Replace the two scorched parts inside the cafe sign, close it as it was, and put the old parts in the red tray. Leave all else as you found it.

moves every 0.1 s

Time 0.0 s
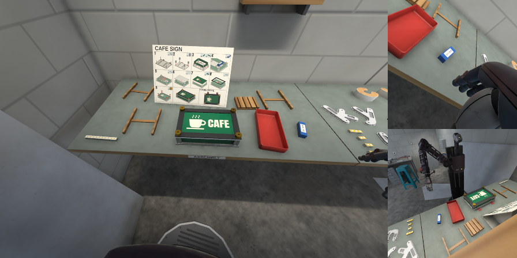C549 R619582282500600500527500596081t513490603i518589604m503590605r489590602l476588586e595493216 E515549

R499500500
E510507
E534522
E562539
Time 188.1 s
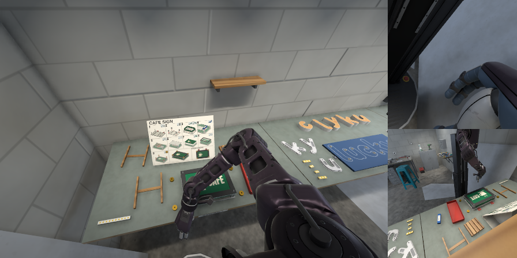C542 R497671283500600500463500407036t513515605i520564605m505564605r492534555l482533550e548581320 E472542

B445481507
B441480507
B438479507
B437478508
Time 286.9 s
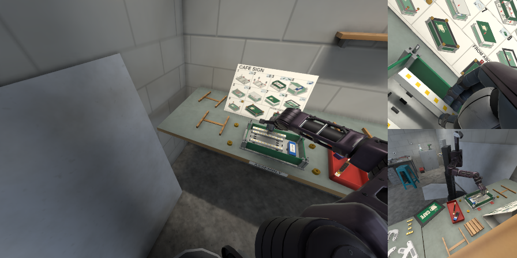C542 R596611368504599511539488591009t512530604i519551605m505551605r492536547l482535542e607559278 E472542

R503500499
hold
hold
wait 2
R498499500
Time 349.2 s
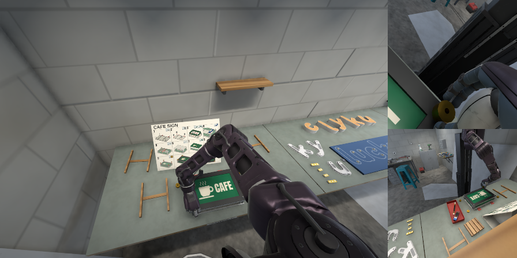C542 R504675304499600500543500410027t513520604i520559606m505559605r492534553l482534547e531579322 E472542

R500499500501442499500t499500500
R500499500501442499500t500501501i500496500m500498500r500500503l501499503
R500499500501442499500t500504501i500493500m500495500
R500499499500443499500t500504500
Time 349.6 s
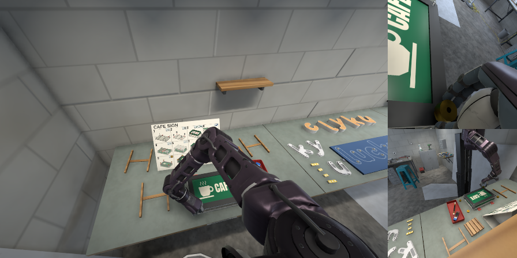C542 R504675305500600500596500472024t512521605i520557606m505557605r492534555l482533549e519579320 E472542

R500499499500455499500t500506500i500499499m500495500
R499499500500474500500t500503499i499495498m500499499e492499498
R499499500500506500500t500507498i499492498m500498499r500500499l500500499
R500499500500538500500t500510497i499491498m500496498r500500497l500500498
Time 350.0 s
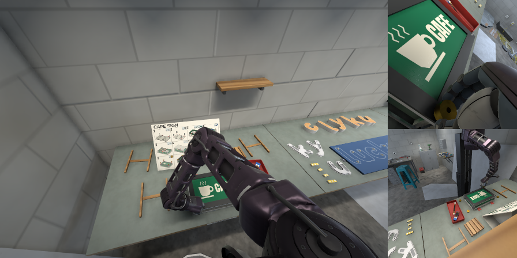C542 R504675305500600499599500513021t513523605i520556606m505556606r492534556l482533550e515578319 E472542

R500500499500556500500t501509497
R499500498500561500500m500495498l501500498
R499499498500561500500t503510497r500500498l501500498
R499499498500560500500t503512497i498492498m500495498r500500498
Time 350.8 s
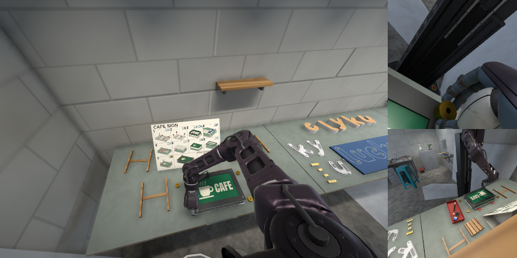C542 R504675305500600500501500400019t513523604i521555606m505554605r492534550l482533545e547583319 E472542

R499500498500560500500r500501498l500501499
R499500498500561500500
R499499498501558501500
R498500498501553501500e508482504
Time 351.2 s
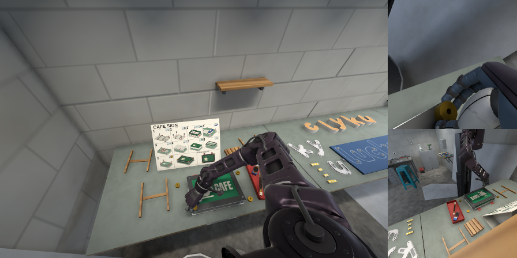C542 R504675305501600500417501444019t512523604i520554606m505554605r492535548l482534544e563581316 E472542

R497499497499552501500r500501499l500501499
R497498498499555501500e491490507
R497499499500559500500e512512491
R499500498501560499500t505516496i499496499m500499500r499501499e526531477
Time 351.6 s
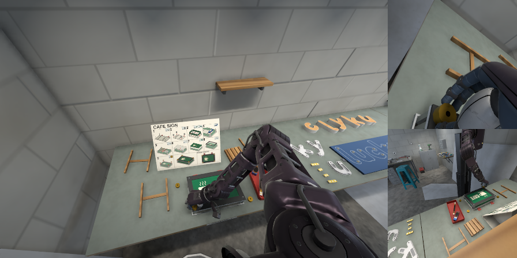C542 R503675305499600499402499522019t511520605i520552605m505552604r492536548l482535543e563577317 E472542

R500500498501560498500e523540471
R500500498500560499500
R499500498500553499500t503509498i500496499
R498501498501535500500t499500500i500498499m500499499
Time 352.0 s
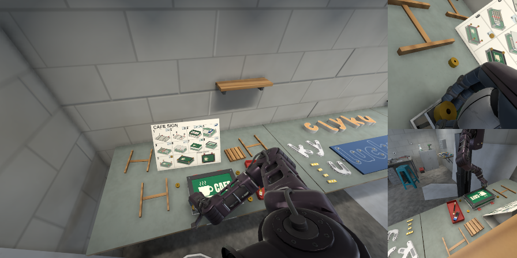C542 R504675305500600499445500583019t512523605i520554606m505554605r491536547l482535543e567593308 E472542

R498501498501517500500t499496500i500500499m500500499r501500500e491510498
Rt499495500i499502500m500503500
Rt500495500i499503500m500503500
Rt500497500
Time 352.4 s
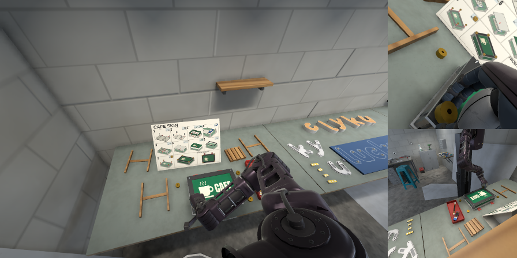C542 R504675305500600500466500594026t511518605i520557606m505557605r492536547l482535543e565595307 E472542

hold
hold
hold
R498500499
Ri500501500
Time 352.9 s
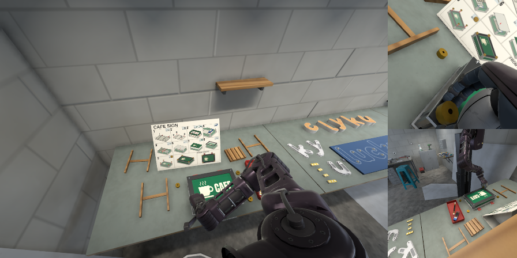C542 R504675305500600500466500594029t511517605i520558606m505558605r492536547l482535543e564596307 E472542

Rt501501500i500502500r499500503l500499501
hold
hold
R499499500500476500500r500499501l500500501
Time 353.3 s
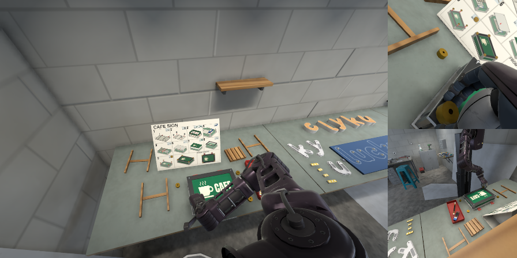C542 R504675305500600500462500593029t512518605i520560606m505558605r491536550l482534544e564596307 E472542

R499499500500452500500
R500500499500442500500r500499501l500500502e514467513
R500500499500441500500t501501500r500500502l500500503
R500499499500440499500m500501501r500500502
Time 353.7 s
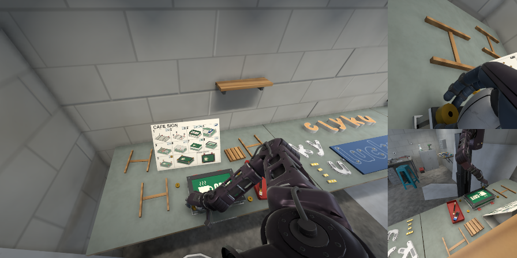C542 R503675305500600501406500535028t512518605i520560606m505558605r491535552l481534546e569584312 E472542

R500499499500440500500l500500502
R499499499499440500500t500501500r500500502
R500499500499440500500l500500501
R500499501500440500500l501500501e465492514
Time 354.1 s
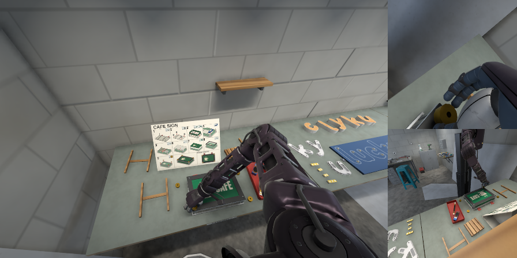C542 R503675305499600500413499451029t513518605i520560606m505559606r491535554l481534548e559576319 E472542

R499499500500441500500t500502500r500499501e470503507
R500499499500441499500e476514501
R501500499501440498500t500503500e472516500
R501500499501441499500t500503499r500499501l500499501
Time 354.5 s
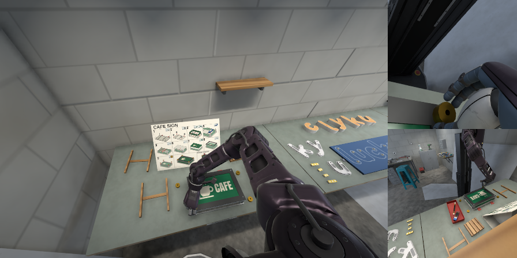C542 R504675305499600500480500402028t513519605i520560606m505559606r491534554l482534549e548579321 E472542

R499500499500441499500e459507501
R499499500500440499500
R499499499501440499500t499501500i500494500m500494500
R499499499501440500500t500499501
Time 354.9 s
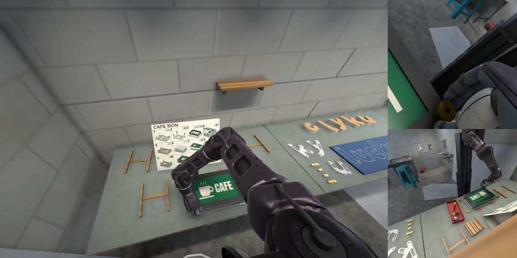C542 R504675305499600500562501421024t513520604i520557606m505557606r491534555l482533549e531581321 E472542

R500500499500443500500i500494500m500494500
R499499500500460499500t500499500i500499499m500494499
R499499500t500505499i500496499m500498499
R499500500501515500500t500509498i499493498m500496498r500500498l501500499
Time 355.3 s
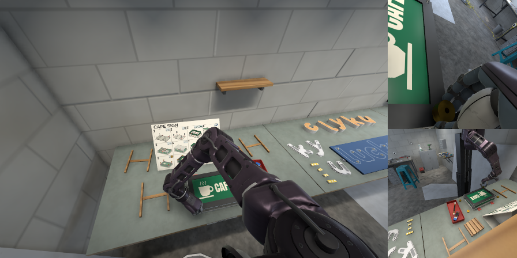C542 R504675305500600500589500455021t513521604i520556606m505553606r491534555l482533549e521580321 E472542

R499500500500543500500t501513497i499491498m500495497l501500498
R499500500500557500500m500494497r500500497
R499500499500560500500l501500498
R499500499500561500500r500500498l501500498
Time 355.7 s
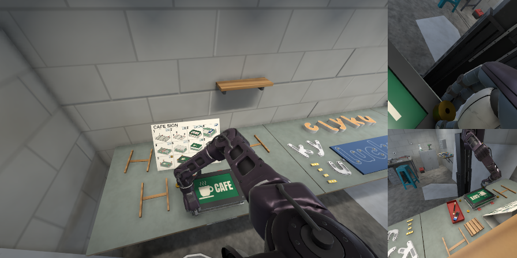C542 R504675305500600500529500404019t512522604i521555606m505553605r492533552l483533547e534582321 E472542

R499500499500560500500r500500498
R500500499500559500500t503511497r500500498l500500498
R500500498500560501500e546495493
R500500498500560501500r500500498l500500498
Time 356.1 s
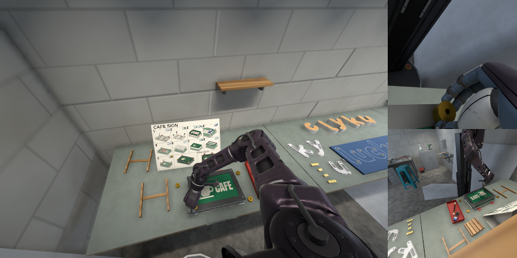C542 R504675305500600500454500411019t512522604i520554605m505552605r492533550l482533545e553581319 E472542

R500500498500559500500
R499500497500560500500
R498499496500560501500t504512497r500501499l500501499
R498499497500560501500e497493504
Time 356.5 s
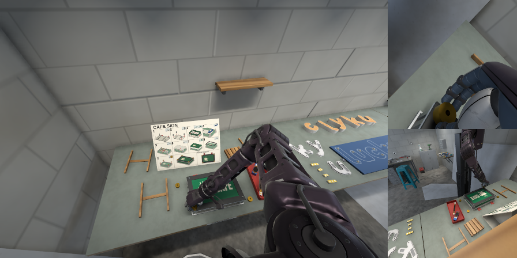C542 R503675305499600500401499489019t511520604i520552605m505551604r492534549l482533544e560576319 E472542

R498499498500559501500i499496499m500497499r500501499e514514490
R499500497500559499500t505514497i499498499m500499500r500501499l500501499e528532476
R500500496500559499500
R500500496500559499500t506515496
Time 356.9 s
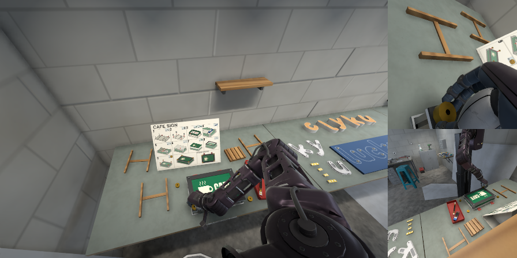C542 R503675305500600500428500569019t512522604i520554605m505553605r492535548l482535543e567585312 E472542

R498500497500556500500t504509498
R497500497500540500500t501502500i500498500m500498500
R497500497t499497500i500499500m500500499
R497500497500484500500t499495500i500502500m500502500
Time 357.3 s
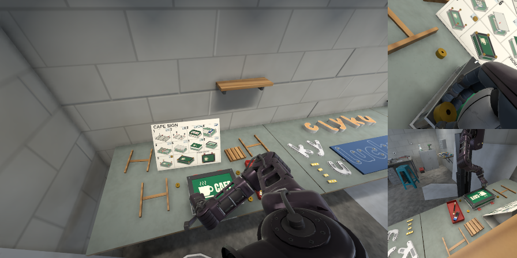C542 R504675305500600500464500593022t512520604i520555606m505555605r492535548l482535543e565595307 E472542

R497501497500457500500i500503500m500502500e512476509
R499500498501443500500m500501500
R500500499500440500500t500501500
R499500498500440500500t500501500i500502500m500502500r500500501l500500501
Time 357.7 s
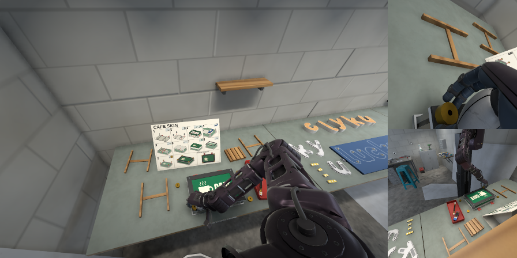C542 R504675305500600500408500539027t511518604i520558606m505556605r492535548l482535543e569585311 E472542

R498499499500441500500
R498499499500441500500m500502500r500500502
R499499500500440500500t501501500r500500503l501498503
R499499499500440500500r500500503e465491515
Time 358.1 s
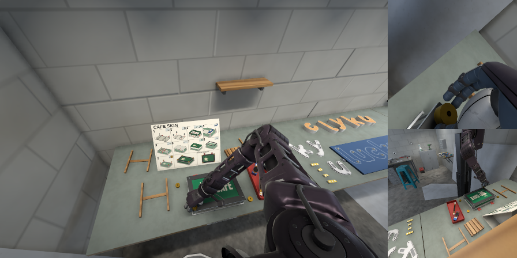C542 R504675305499600501410499456028t512518604i520559606m505558605r492535550l482534545e561576319 E472542

R499499499500440500500r500500503e468502509
R499500499500440499500l500500501e475512502
R500500499500441499500r500500502l500500501e473517500
R500500500501441499500l500500501
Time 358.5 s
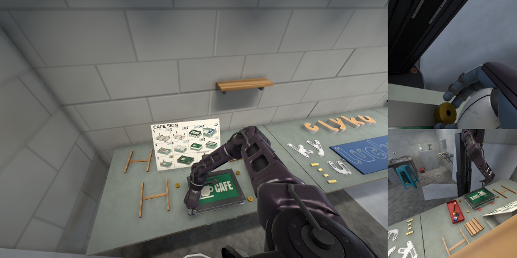C542 R504675305499600500464499407028t512518604i520559606m505558605r492535553l482533547e549579321 E472542

R498500499501440499500r500499501l500500501e460509501
R497500499500440499500r500499501l500500501
R498500499500441500500t500505500i500494500m500495500r500499502l500500503
R499499499500440500500
